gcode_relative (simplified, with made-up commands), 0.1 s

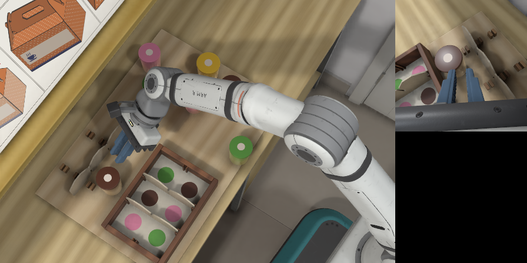R 691 200 114, 13 66 -74, 92 -36 -16, 14. Base. Camera 313 392 1334, 21 -27 -94, -79 -62 0

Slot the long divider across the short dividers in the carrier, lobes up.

G91 G1 X5.2 Y0.5 Z0.0 A1.6 B-1.1 C3.6 S14.3
